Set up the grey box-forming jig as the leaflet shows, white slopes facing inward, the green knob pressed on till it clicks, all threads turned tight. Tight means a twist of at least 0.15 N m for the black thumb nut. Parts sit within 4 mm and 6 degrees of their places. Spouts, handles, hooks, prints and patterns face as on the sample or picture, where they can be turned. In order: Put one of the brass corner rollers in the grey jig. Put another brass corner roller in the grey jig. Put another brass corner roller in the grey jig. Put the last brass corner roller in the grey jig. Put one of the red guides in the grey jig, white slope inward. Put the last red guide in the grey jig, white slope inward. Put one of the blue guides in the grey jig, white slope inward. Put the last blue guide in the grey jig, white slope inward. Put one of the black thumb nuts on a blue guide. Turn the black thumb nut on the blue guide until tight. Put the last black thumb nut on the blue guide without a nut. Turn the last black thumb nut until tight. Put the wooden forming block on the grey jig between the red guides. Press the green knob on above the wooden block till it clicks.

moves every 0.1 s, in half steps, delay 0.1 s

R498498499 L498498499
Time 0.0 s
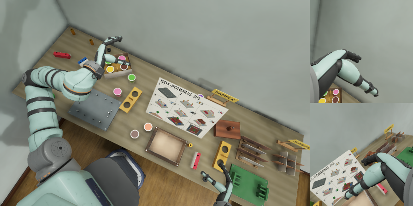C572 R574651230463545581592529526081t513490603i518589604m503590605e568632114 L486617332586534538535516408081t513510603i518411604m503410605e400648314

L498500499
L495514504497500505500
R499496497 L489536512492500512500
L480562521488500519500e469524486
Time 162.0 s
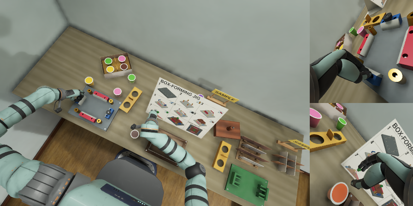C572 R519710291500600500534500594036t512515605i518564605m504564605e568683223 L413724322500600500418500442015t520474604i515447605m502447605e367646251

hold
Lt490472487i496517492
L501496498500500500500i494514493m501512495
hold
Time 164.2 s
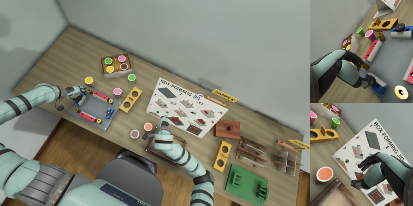C572 R536696278500600500530500595038t512515605i518565605m504565605e584684211 L419713322503600496432500426044t513489604i518433605m503433606e368628258

R603480475 L547480495496466491500
R604484477500496500500 L549484496496466491500e497522501
R604486482500494500500 L547488497496464491500
R607490485 L546488499496464491500
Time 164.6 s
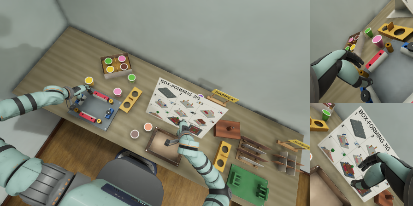C572 R559692273499600500526500597038t512515605i518565605m504565605e598679196 L430710322510599494453500412043t513489604i518433605m503433606e369631259

R608494488501496498500 L547490500497464492500
R608498491501496498500 L548492498497464492500
R609502493500496500500 L548494498498464490500
R608504495500496500500 L549496496500464491500
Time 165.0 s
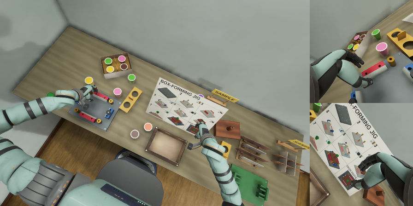C572 R583692270500600500523500597038t512515605i518565605m504565605e606673183 L441709322518598496479500402043t513489604i518433605m503433606e370647259

R606506496501496498500 L549496496500466491500
R604510500501494498500e507494477 L548498498500466491500
R605514502e504496488 L548500498500464491500
R605516507501496498500e502496501 L547502495502464492500
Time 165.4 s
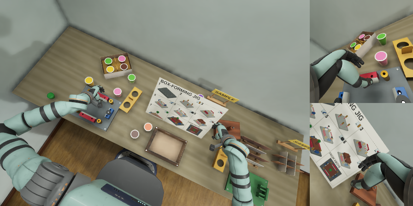C572 R606694270499600500519501598038t512515605i518565605m504565605e609671177 L452709322526597501506500400043t513489604i518433605m503433606e378663262

R603520510501496498500 L547504497502466492500
R598526515501496498500 L544508498502468492500
R595534522501494498500 L538512497502470492500
R585538528501494498500 L530510495503476495500
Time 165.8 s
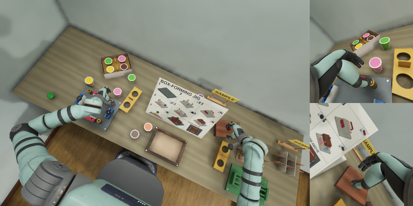C572 R629700273499600500516500599038t512515605i518565605m504565605e609670182 L462711322530595510531500405043t513489604i518433605m503433606e389677264

R571542532 L520508497502484496500
R552536529499498497500 L508504497501492498500
R529526522499498497500 L501500498
R511514513501498498500
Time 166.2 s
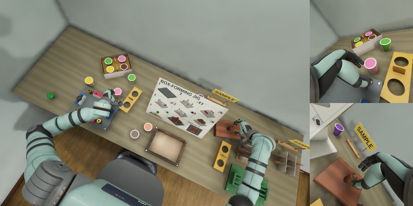C572 R644709279499600500513501599038t512515605i518565605m504565605e607668194 L466712322531594514541500409043t513489604i518433605m503433606e394681263

hold
R497498501
hold
hold
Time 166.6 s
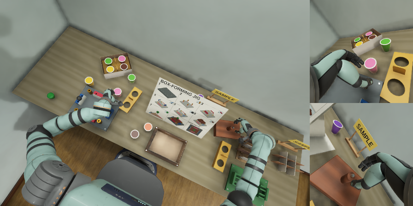C572 R645710280500600500512500599038t512515605i518565605m504565605e607668195 L466712322531594514541500409043t513489604i518433605m503433606e394681263

hold
hold
R496494500 L496498500
hold
L498498499500498500500
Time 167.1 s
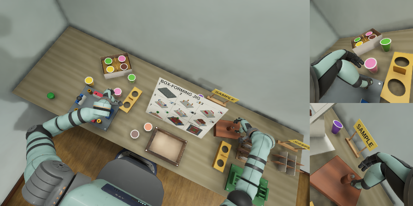C572 R645710281500600500512500599038t512515605i518565605m504565605e607668195 L466713322531594514541500409043t513489604i518433605m503433606e393681263

hold
hold
R499510497
R497524496
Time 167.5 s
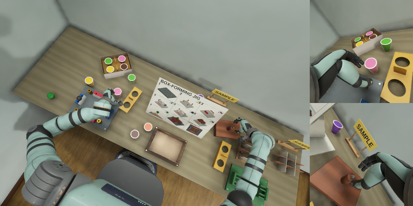C572 R645711281500600500512500599038t512515605i518565605m504565605e606668195 L466713322531594514541500409043t513489604i518433605m503433606e394682263

R497536496
R499540497
R499532497
R498522499
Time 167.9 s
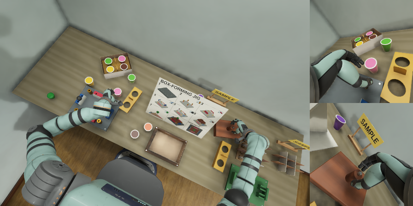C572 R645719281500600500512500599038t512515605i518565605m504565605e604671197 L466713322531594514541500409043t513489604i518433605m503433606e394682263

R499510497
hold
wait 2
Rt500504500i500497500m500498500
Rt500506500i500495500m500496500
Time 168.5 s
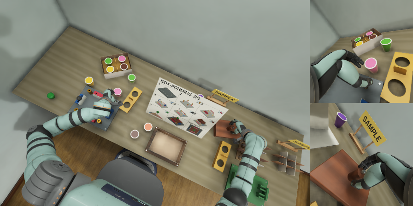C572 R645721280500600500512500599038t512515605i518565605m504565605e604671197 L466713322531594514541500409043t513489604i518433605m503433606e394682263

Ri500495500m500496500
Rt500505500i500495500m500496500
Rt500505500i500495500m500496500
Rt500500499i500495500m500496500
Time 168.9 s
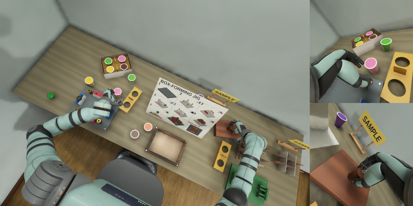C572 R645721280500600500512500599027t512520605i518559605m504560605e604671197 L466713322531594514541500409043t513489604i518433605m503433606e394682263

Ri500495500m500496500
Rt500499500i500499500m500496501
Rm500496500
Ri500501500m500495500
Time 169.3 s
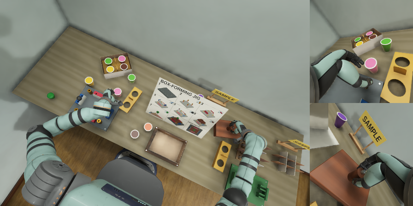C572 R645721281500600500512500599024t512519604i518556606m504555605e604671197 L466713322531594514541500409043t513489604i518433605m503433606e394682263

Rm500495500
Rt501506499i500496499m500499499
Rt501514497i500491498m500496498
Rt502517495i500489496m500495497
R496496498t502518494i499488496m500494497
R496492498t502519494i499488496m500494497
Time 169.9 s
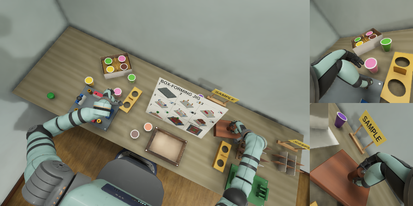C572 R645721280500600500512500599019t512522604i518555605m504553605e604671197 L466713322531594514541500409043t513489604i518433605m503433606e394682263

R497484496
R494466486501502498500t502519494i499487496m500494498
R485452472501504498500t502522493i499485495m500493498
R476440454502508501500t503524491i499483494m501492497
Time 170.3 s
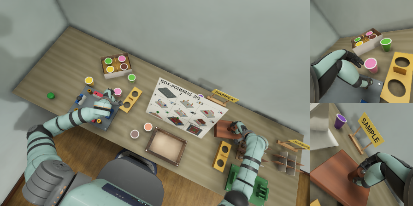C572 R644716278501600500514500599019t512522604i517555605m503552605e606672191 L466713322531594514541500409043t513489604i518433605m503433606e394682263

R470428440502510501500t503525491
R464424430502510501500t503525490i500482493
R462428426502512501500
R461432423502512501500e508482414
